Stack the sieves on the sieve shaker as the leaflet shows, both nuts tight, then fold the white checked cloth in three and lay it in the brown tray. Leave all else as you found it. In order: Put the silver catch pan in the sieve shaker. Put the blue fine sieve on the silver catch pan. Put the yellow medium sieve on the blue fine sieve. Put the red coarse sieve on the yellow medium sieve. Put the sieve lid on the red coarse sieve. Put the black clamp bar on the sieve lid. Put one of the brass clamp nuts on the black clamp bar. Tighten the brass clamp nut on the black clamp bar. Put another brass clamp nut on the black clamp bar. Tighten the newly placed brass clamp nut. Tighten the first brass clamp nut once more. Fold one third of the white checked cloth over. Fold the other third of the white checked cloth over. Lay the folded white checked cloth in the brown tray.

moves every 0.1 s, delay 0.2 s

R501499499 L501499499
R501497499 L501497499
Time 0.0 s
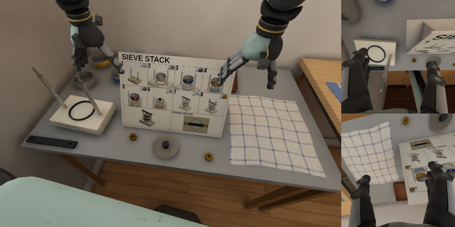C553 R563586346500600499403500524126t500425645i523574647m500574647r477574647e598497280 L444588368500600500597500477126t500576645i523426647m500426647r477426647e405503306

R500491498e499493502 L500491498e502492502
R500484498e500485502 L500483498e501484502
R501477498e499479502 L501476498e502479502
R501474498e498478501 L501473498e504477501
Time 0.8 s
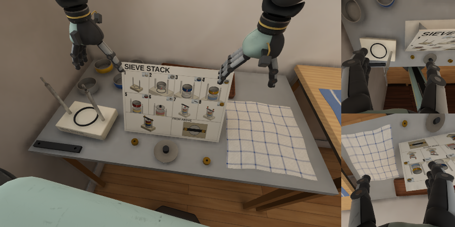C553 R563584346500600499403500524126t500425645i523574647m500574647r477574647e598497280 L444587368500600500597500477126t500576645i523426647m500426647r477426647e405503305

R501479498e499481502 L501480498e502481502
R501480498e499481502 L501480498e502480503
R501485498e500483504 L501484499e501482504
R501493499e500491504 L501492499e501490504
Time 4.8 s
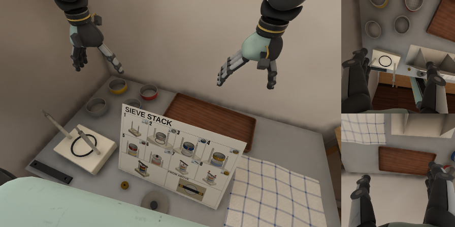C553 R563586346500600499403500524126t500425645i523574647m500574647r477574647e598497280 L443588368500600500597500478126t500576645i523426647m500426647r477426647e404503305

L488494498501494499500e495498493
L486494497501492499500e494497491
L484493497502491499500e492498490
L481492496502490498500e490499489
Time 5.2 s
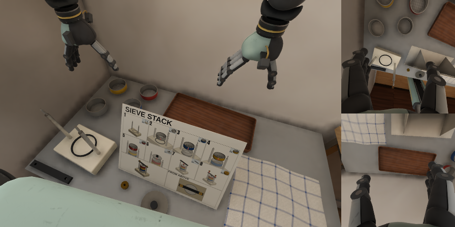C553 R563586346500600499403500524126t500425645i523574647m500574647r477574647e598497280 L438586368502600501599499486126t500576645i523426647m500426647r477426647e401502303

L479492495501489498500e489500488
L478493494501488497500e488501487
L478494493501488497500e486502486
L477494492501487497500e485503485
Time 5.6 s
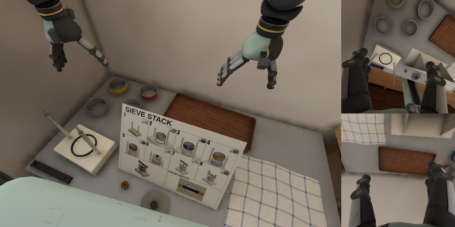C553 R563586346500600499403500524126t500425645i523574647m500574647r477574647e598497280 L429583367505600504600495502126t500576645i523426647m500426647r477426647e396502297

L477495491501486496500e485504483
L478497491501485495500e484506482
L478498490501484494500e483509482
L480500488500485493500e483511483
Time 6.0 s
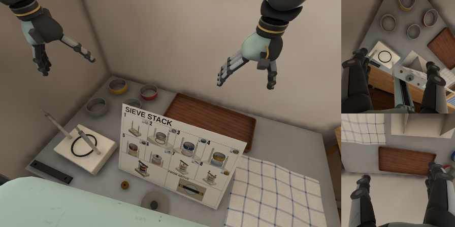C553 R563586346500600499403500524126t500425645i523574647m500574647r477574647e598497280 L419582364510599507597489522126t500576645i523426647m500426647r477426647e389504289

L482503487499485493500e483513483
L485505488499485492500e484514484
L487507488498485491500e484517484
L491509488498485490500e484520485
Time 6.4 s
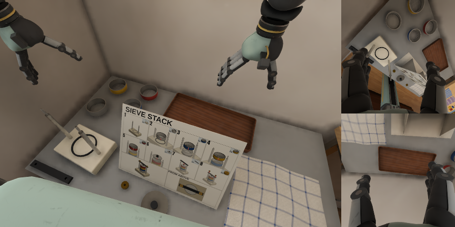C553 R563586346500600499403500524126t500425645i523574647m500574647r477574647e598497280 L411583359519598510587479544126t500576645i523426647m500426647r477426647e381509280

L495511488497485489500e484523487
L499513489496486489500e486524490
L504514490496487489500e488526493
L509515492495488488500e489528495
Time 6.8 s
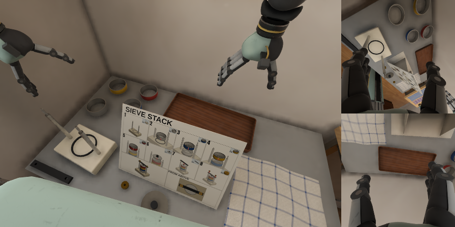C553 R563586346500600499403500524126t500425645i523574647m500574647r477574647e598497280 L408588355532594512570468563126t500576645i523426647m500426647r477426647e373519273

L515515493494489488500
L519515494494491488500
L524514496494492488500e494532505
L529512497493493488500e496535510
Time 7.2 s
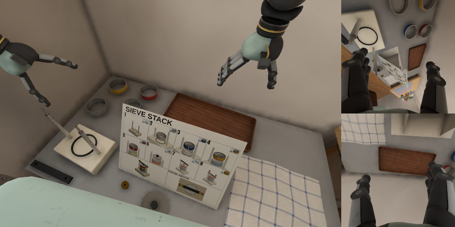C553 R563586346500600499403500524126t500425645i523574647m500574647r477574647e599497280 L413594353546588512552463577126t500576645i523426647m500426647r477426647e368530270

L533510497492495488500e498533513
L538509498492496489500e501530516
L541506499492498490500
L544503498491499491500
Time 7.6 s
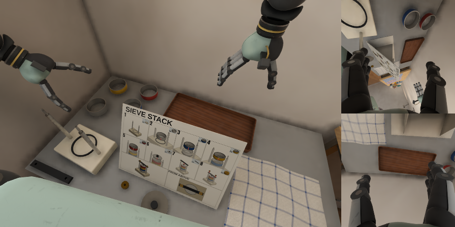C553 R563586346500600499403500524126t500425645i523574647m500574647r477574647e599497280 L426600352561579507537464585126t500576645i523426647m500426647r477426647e366544272

L545500498491500493500e508523525
L546498497492501494500e510518527
L546494497492502496500e513513529
L546494494492503497500e514509530
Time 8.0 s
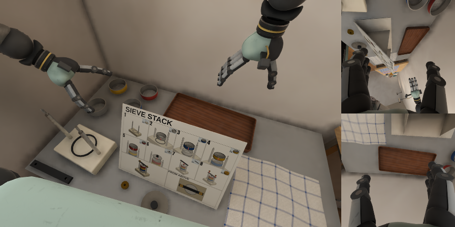C553 R563586346500600499403500524126t500425645i523574647m500574647r477574647e599497280 L446601352570572498532471590126t500576645i523426647m500426647r477426647e368554281

L545490494493504499500e517504531
L543490492493504501500e519499530
L540490491494504502500e519496529
L537489490494504504500e520490529
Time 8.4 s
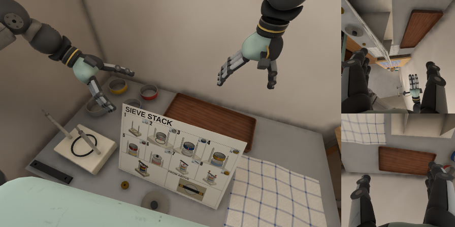C553 R563586346500600499403500524126t500425645i523574647m500574647r477574647e598497280 L465598350571569486536481591126t500576645i523426647m500426647r477426647e374558293

L535489489495503505500e519486527
L532488488496503507500e521482526
L528490488497503508500e520479524
L523492489498501509500e522477519
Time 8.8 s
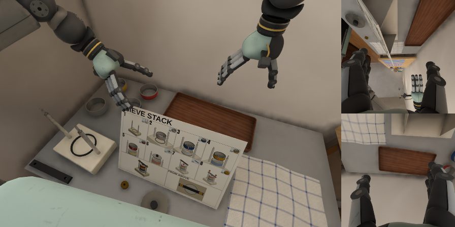C553 R563585346500600499403500524126t500425645i523574647m500574647r477574647e598497280 L481593345565572476542492590126t500576645i523426647m500426647r477426647e382553305

L519491489498500510500e522475517
L515491490499500511500e521473515
L513492491500500511500e521470512
L510493492501498512500e520470509
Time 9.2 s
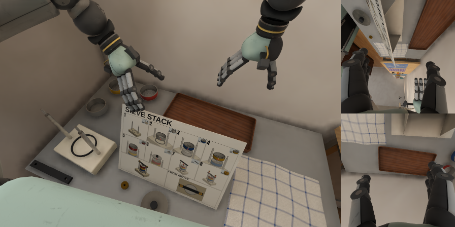C553 R563586346500600499403500524126t500425645i523574647m500574647r477574647e598497280 L489591341554580472544502590126t500576645i523426647m500426647r477426647e390544314

L506493493501497512500e520469506
L503493495502497512500e520469504
L501494497503496511500e517469500
L499494498503495511500e516470498
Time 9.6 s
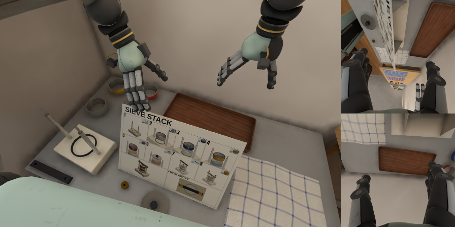C553 R563586346500600499403500524126t500425645i523574647m500574647r477574647e598497280 L492588338539589475540508591126t500576645i523426647m500426647r477426647e398530317

L496493499503495511500e517471497
L495493499504495511500e515474496
L494493500504494510500e514475494
L493493501504494509500e513476493
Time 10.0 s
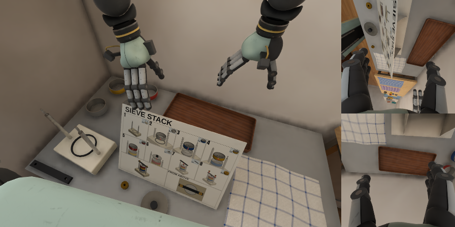C553 R563586346500600499403500524126t500425645i523574647m500574647r477574647e598497280 L491585339525595482532510594126t500576645i523426647m500426647r477426647e405517316

L492493502504494508500e512477492
L492493502504494508500e512479492
L492492502504494507500e511482492
L492492502504494506500e510484492
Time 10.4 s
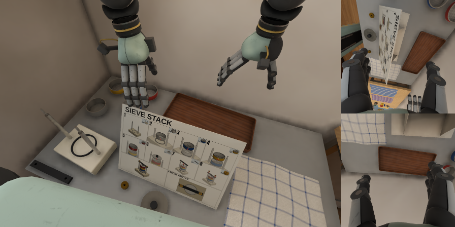C553 R563586346500600499403500524126t500425645i523574647m500574647r477574647e598497280 L487583340514598490521507597126t500576645i523426647m500426647r477426647e410507313

L492493501503495506500e509485492
L493494501503495505500e509487493
L494494501503496504500e507489494
L495495501503497503500e506491495
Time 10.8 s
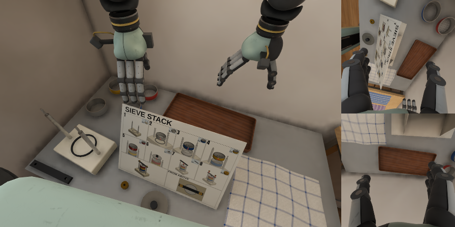C553 R563586346500600499403500524126t500425645i523574647m500574647r477574647e598497280 L483580341505600495512504599126t500576645i523426647m500426647r477426647e413499309

L495496500502497503500e505493496
L496497500501498502500e505496498
L498497500501499501500
hold
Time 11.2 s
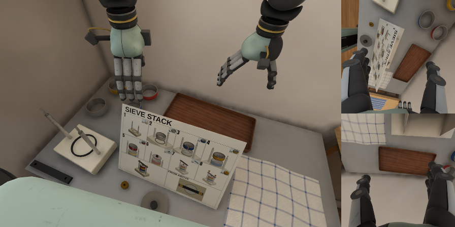C553 R563586346500600499403500524126t500425645i523574647m500574647r477574647e598497280 L481578342501600499507501600126t500576645i523426647m500426647r477426647e415495306

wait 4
L501499497
hold
hold
hold
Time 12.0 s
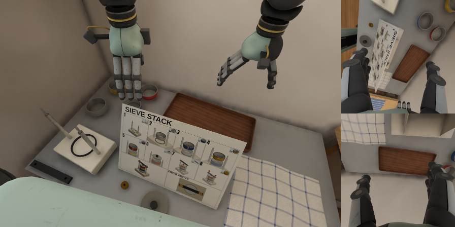C553 R563586346500600499403500524126t500425645i523574647m500574647r477574647e598497280 L480578342500600500507500600126t500576645i523426647m500426647r477426647e415494305

L489509505t500496500i500504500m500504500r500504500
L476521513501499501500t500495500i500505500m500505500r500505500
L465531520t500495500i500505500m500505500r500505500
L459537524t500496500i500504500m500504500r500504500e481521507
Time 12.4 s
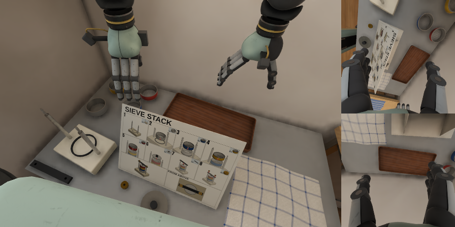C553 R563586346500600499403500524126t500425645i523574647m500574647r477574647e598497280 L477580344500600500506500600126t500573645i523429647m500429647r477429647e414495305

L455540526t500496500i500505500m500505500r500505500e481522506
L455539526e482523506
L457539525t500497500e481531509
L456539526t500495501i500502500m500502500r500502500e482535510
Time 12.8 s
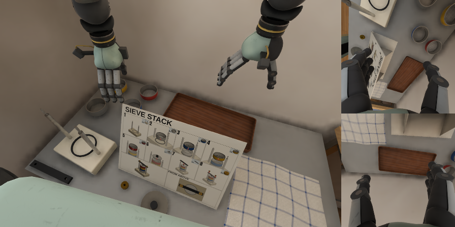C553 R563586346500600499403500524126t500425645i523574647m500574647r477574647e598497280 L459597355500600500506500600115t500568645i523435647m500435647r477435647e405504307

L456539526501499500500t500501500i500500499m500500499r500500499e484536509
L456539526t500499500i500501500m500501500r500501500e486537509
L456539526t500500499i500499500m500499500r500499500e491534509
L455540526t500500499e495534510
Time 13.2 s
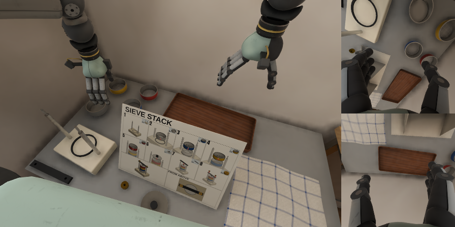C553 R563586346500600499403500524126t500425645i523574647m500574647r477574647e598497280 L440615367500600500505500600111t500566646i523437647m500437647r477437647e397519311

L457538526501499501500e498533510
L458537526e502531511
L459537524e506532513
L463535522e510530514
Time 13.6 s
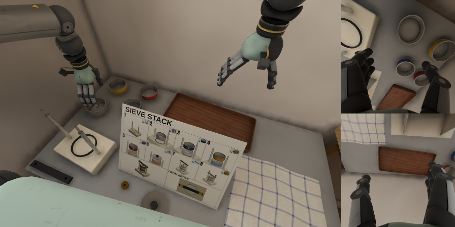C553 R563586346500600499403500524126t500425645i523574647m500574647r477574647e598497280 L420633379500600500505500600112t500566645i523436647m500436647r477436647e393534314

L474532516e510527512
L488526508
L498514502
L501503499
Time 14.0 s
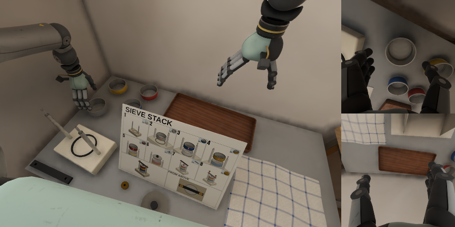C553 R563586346500600499403500524126t500425645i523574647m500574647r477574647e599497280 L406648387500600499505501600112t500566645i523436647m500436647r477436647e396546319

hold
hold
hold
hold
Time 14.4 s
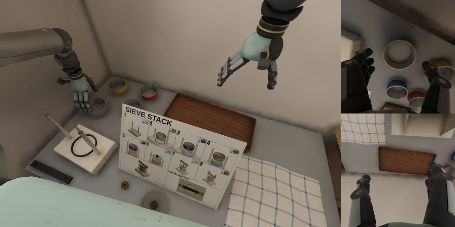C553 R563586345500600499403500524126t500425645i523574647m500574647r477574647e598497280 L405651388500600500505500600112t500566645i523436647m500436647r477436647e396549319

hold
L502498499
hold
hold
hold
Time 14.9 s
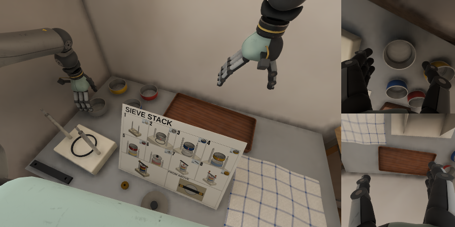C553 R563586346500600499403500524126t500425645i523574647m500574647r477574647e598497280 L406651388500600500505500600112t500566645i523436647m500436647r477436647e397549319

L503515500t500497500i500501500m500501500r500501500
L505531501t500494502i500503501m500503501r500503501e512522510
L504537501t500497500i500503500m500503500r500503500e513527509
L502532500t500495500i500506500m500506500r500506500
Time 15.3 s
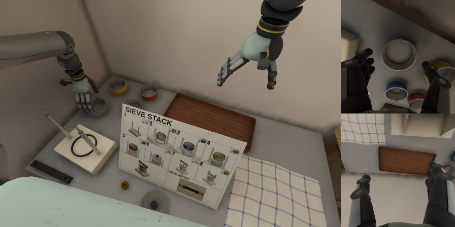C553 R563586346500600499403500524126t500425645i523574647m500574647r477574647e598497280 L406656389500600500505500600110t500565645i523436647m500436647r477436647e398550321

L500519499t500493499i500508499m500508499r500508499
Lt500491500i500509500m500509500r500509500
Lt500497500i500501500m500501500r500501500
Lt500492502i500501501m500504501r500501501
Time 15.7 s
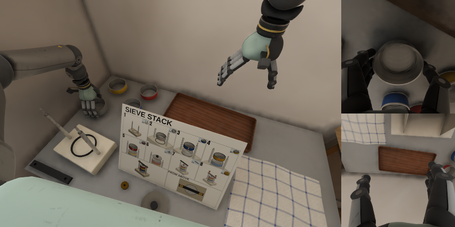C553 R563586346500600499403500524126t500425645i523574647m500574647r477574647e598497279 L407667389500600500505500600099t500559645i523443647m500442647r477443647e401558322

Lt500486501i500504501m500508501r500504501
Lt500486501
Lt500484500i500509500m500514501r500509500
Li500510500m500515501
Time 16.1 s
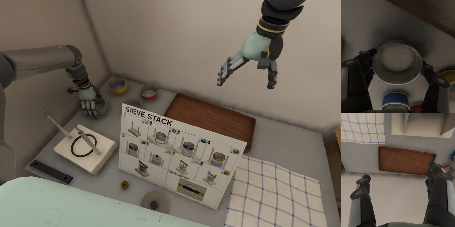C553 R563586346500600499403500524126t500425645i523574647m500574647r477574647e598497280 L407667389500600500505500600096t500556646i523445647m500442646r477446647e401558323

hold
Lt500484500i500508500
L501498498
hold
L500497498
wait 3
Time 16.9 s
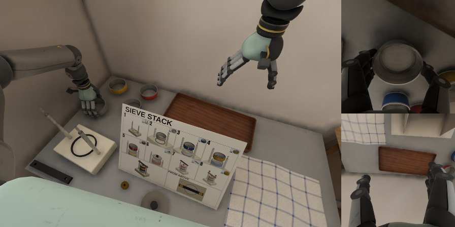C553 R563586346500600499403500524126t500425645i523574647m500574647r477574647e598497280 L407666389500600500505500600096t500556645i523447647m500443646r477447647e401558322

L502483498
L503466497
L506450494500499500500
L510441488500498500500
L515440482500497500500
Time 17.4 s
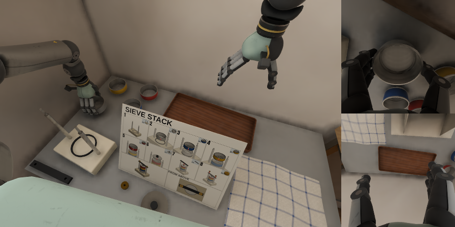C553 R563586345500600499403500524126t500425645i523574647m500574647r477574647e598497279 L407660388500600500505500600096t500556645i523447647m500443646r477447647e399555321

L519442476499496500500e487475486
L523446473499495500500e490472486
L526447470499494500500e493468486
L527449469499494500500e496468487
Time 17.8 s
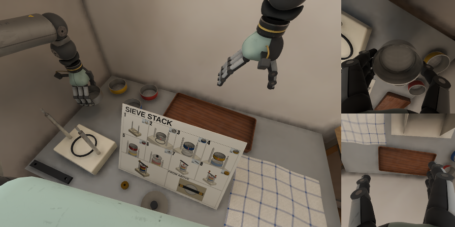C553 R563586346500600499403500524126t500425645i523574647m500574647r477574647e599497280 L413635382500600501500499600096t500556645i523447647m500443646r477447647e391544314

L526448469499494500500e499467487
L527447468499494499500e502463486
L527448468499495499500e506459485
L526449469499495500500e510457485
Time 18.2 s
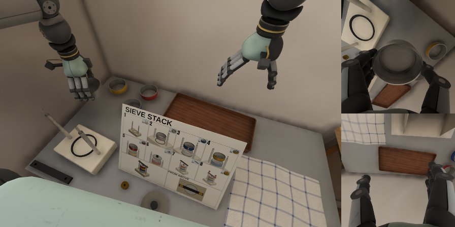C553 R563586346500600499403500524126t500425645i523574647m500574647r477574647e598497280 L423613369499600501492499600096t500556645i523447647m500443646r477447647e387530306

L525450471499495500500e512459485
L520460476499496500500e511468487
L514471482499497500500e510477491
L508484490499498500500e507487496
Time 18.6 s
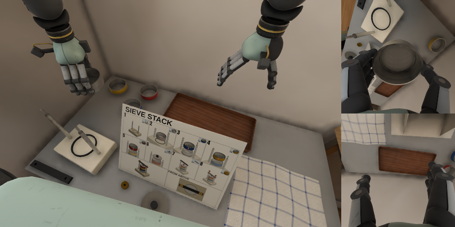C553 R563586346500600499403500524126t500425645i523574647m500574647r477574647e598497280 L434591357500600501484499599096t500556645i523447647m500443646r477447647e389513299

hold
hold
hold
hold
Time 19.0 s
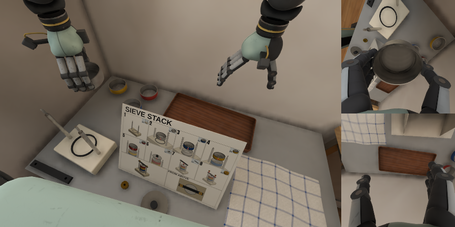C553 R563586346500600499403500524126t500425645i523574647m500574647r477574647e598497280 L438584352500600500480500598096t500556645i523447647m500443646r477447647e391507296

hold
hold
L502499498
hold
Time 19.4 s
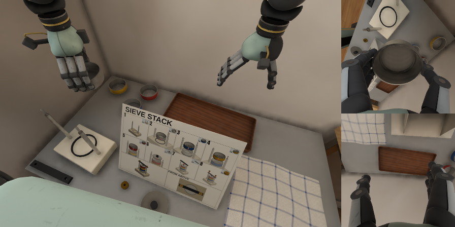C553 R563586346500600499403500524126t500425645i523574647m500574647r477574647e598497280 L438584352500600500480500598096t500556645i523447647m500443646r477447647e391507295

hold
hold
B498499505
B494495519
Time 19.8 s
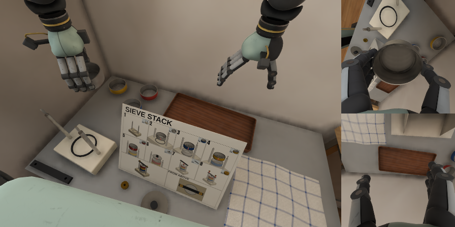C553 R563586346500600499403500524126t500425645i523574647m500574647r477574647e598497280 L438584352500600500480500598096t500556645i523447647m500443646r477447647e391507295

B488490535
B485488542
B486490538
B492494522
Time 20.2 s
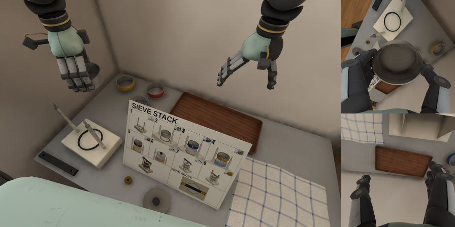C553 R563586345500600498403500524126t500425645i523574647m500574647r477574647e599497278 L438584352500600500480500598096t500556645i523447647m500443646r477447647e392507297

hold
hold
hold
hold
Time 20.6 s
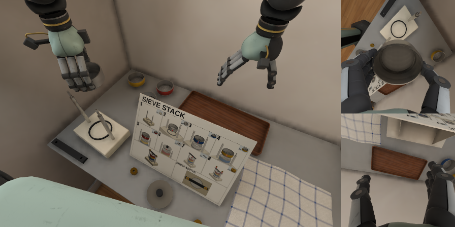C552 R563586347500600499403500524126t500425645i523574647m500574647r477574647e598497282 L438584353500600500481500598096t500556645i523447647m500443646r477447647e391507297

hold
hold
hold
hold
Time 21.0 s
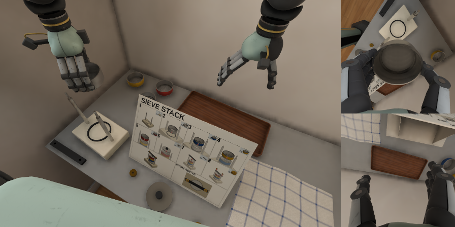C553 R563586345500600499403500524126t500425645i523574647m500574647r477574647e598497279 L438584352500600500480500598096t500556645i523447647m500443646r477447647e391507295

hold
L500501501
L495510507
L489522517500499500500
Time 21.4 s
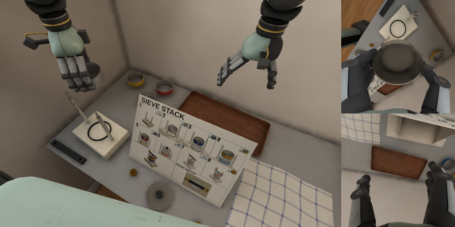C553 R563586346500600499403500524126t500425645i523574647m500574647r477574647e598497280 L438584352500600500481500598096t500556645i523447647m500443646r477447647e391507295

L483534528500498500500
L479543535
L480547534501504500500
L484547527501512500500e502529521
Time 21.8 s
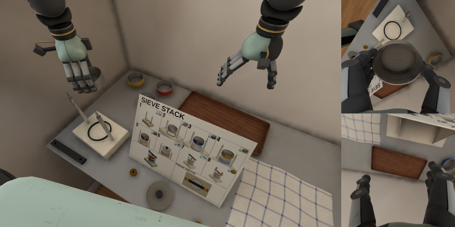C553 R563586346500600499403500524126t500425645i523574647m500574647r477574647e598497280 L432596362500600499479501598096t500556645i523447647m500443646r477447647e392511301

L494537507501524500500e496528513
L503528487501531500500e490523503
L508524470502526500500e483523494
L506526460501513500500e479521487
